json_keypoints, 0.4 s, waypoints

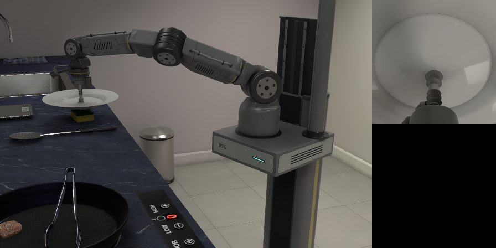R 482 -481 971, 0 0 -100, -49 -87 0, 0. Base. Camera 1279 1027 1410, -62 -72 -30, -76 65 1
{"arm": {"points": [481.8, -480.5, 1090.6, 486.6, -471.9, 970.6, 476.8, -489.4, 970.6]}, "base": [0.0, 0.0, 0.000]}

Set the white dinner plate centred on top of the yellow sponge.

{"arm": {"points": [464.3, -508.0, 1063.6, 469.2, -499.6, 943.6, 458.5, -516.5, 943.6]}, "base": [0.0, 0.1, -0.001]}
